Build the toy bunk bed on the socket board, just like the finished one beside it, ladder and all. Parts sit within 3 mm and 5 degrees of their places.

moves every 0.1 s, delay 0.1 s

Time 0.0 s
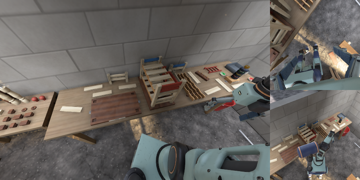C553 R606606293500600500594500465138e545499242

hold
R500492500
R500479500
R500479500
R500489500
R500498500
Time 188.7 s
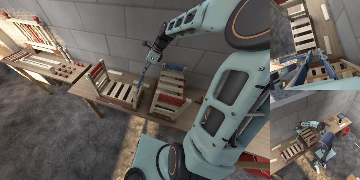C553 R516611375468594511533500594023e551510288

R500507500
hold
hold
hold
R500500500500500500517
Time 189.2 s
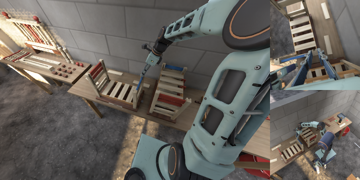C553 R516614375468594511533500594023e551511289

hold
hold
hold
hold
hold
R501489499500501499484
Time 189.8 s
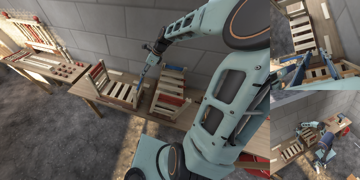C553 R516614375468594511533500594041e551511289

R505480498500502499500
R518482492500506499500
R533492487499511498500
R544500483498515497500
R549504480497518497500
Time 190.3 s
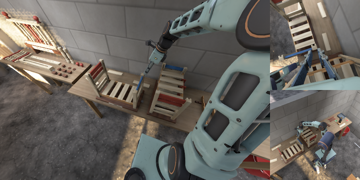C553 R526608371472595514544500590025e551506280

R552506479497519497500
R552506479497518496500
R552506478497519496500
R552506479497519496500
R552506479496518497500
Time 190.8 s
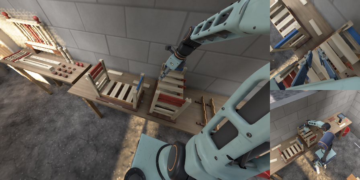C553 R551610361482597517570500571025e551503271

R551506479496518497500
R552507478496519497500
R552506478496519497500
R551506479496518498500
R553507479495518498500
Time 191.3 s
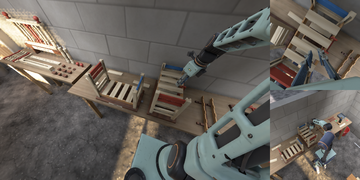C553 R579614349492598516590500543025e553502268

R551510479495518498500
R548516480496518499500
R545526482497516499500
R541535484497514499500
R537539485496513499500
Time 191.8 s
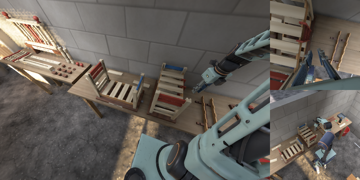C553 R606621338498599510599501511025e562505272

R537539484496514499500e522516523
R537539484497513499500e523518523
R536539485498513499500
R537540484497514500500
R537538485497513500500
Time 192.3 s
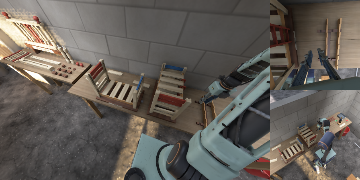C553 R626643329499600504599501486025e575515284

R533535486498512500500
R526528489498509500500
R516516493499505499500
R505505498500502499500
hold
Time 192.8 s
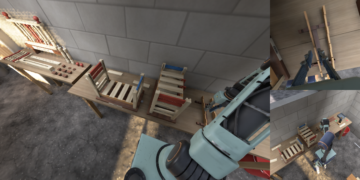C553 R641659323499600500595501468025e588527291

hold
hold
hold
R499514500
R498527500501500499500
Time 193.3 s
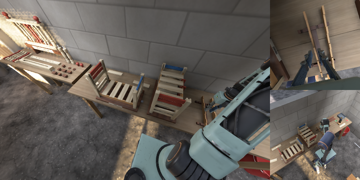C553 R641659323499600500595500468025e588527291

R499528500
R500520500
R499511499
hold
hold
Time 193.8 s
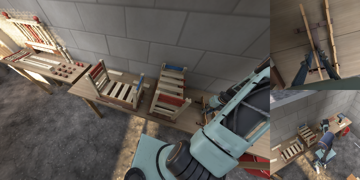C553 R640670322500600501595500468025e592532294

R500500500500501500476
hold
hold
hold
hold
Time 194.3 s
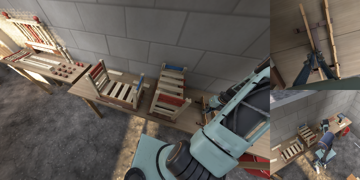C553 R640670322500600501594500467007e592532294

hold
hold
hold
R500492500
R499482501
R494471503
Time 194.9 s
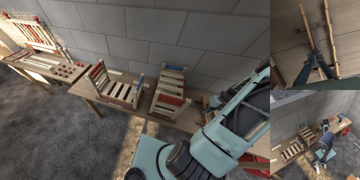C553 R640668322500600501594500467007e591532293

R488463506
R480457510
R474454513
R471453514
R471453514
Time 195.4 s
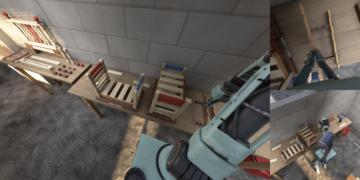C553 R631646327501600501594500467007e579519289

R471454513
R471453513
R471454513
R470454512
R469453511
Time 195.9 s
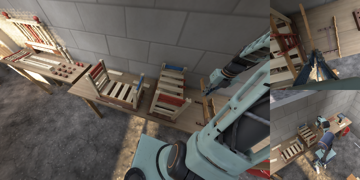C553 R615621334501600501594500467007e563508279

R470454510
R470454510
R468456510
R463466510500502501500
R457478511500505501500
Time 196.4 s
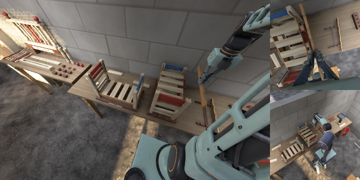C553 R598597340501600501594500466007e553503269

R452491512500510501500
R448498512499514501500
R446501511499517500500
R448501511500519500500
R448500510501520501500
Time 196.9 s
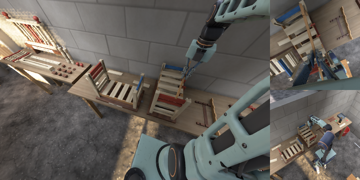C553 R571593346501600500584499445007e546501265

R447500509500520501500
R445500508500519501500
R444500507500519501500
R444500506500519501500
R443500506500519501500
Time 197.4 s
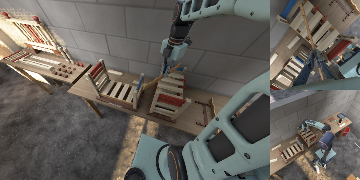C553 R542593351501600500559500419007e542501266

R444500505500519500500
R444500504500520500500
R443500503501520501500
R443500502501519501500
R444500501500519501500
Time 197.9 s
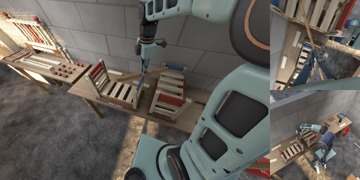C553 R511593353501600500526500403007e536502271

R443500500500519501500
R443500498500518500500
R444499496500518500500
R444500494500518501500
R445501494500517501500
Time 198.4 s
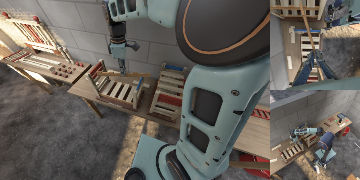C553 R480593353502600500492500400007e526506279

R452503494500515501500
R460505494501513501500
R478504496501508501500
R493501499
hold
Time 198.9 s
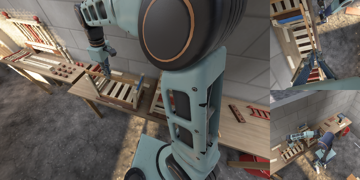C553 R461595350501600500470501404007e516511283

hold
R500503500500501500500
R501506501500503500500
R501510501499503500500
R500512501
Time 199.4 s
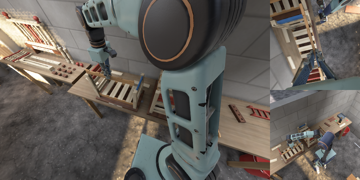C553 R461597350500600500468500405007e515511284

R500512501500501500500
R500510500
hold
R500502500
hold
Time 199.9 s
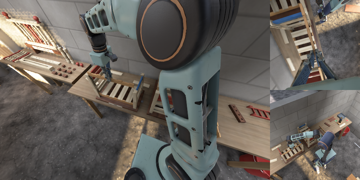C553 R461601351500600500467500406007e515512284

hold
R500505500
R500511500
R500515500
R500515500
R500514500
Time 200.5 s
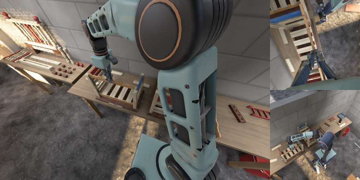C553 R461606351500600499467500406007e514513285

R500513500
R500512500
R500510500
R500505500
hold
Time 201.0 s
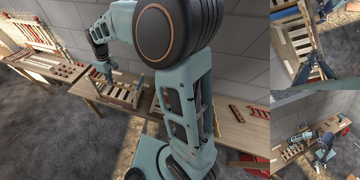C553 R461612351500600500467500406007e513514287

hold
R500509500
R500518500
R500523500
R500523500
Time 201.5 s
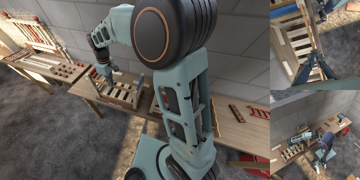C553 R461617350500600499467500406007e512514288

R500521500
R500519500
R500515500500500500500
R500512500499500499519
R500507500
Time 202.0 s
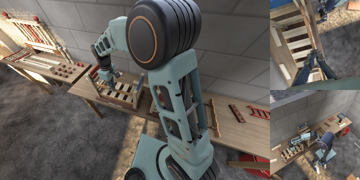C553 R461628350501600499467499406007e510517291

R500502500500500500500
hold
hold
hold
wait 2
R500489500
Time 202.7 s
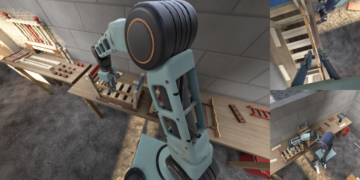C553 R461629350501600499467499406026e510518291

R501477500500500500497
R509471501500498500497
R520472502500496500500
R535477504500493500500
R547481504500490500500
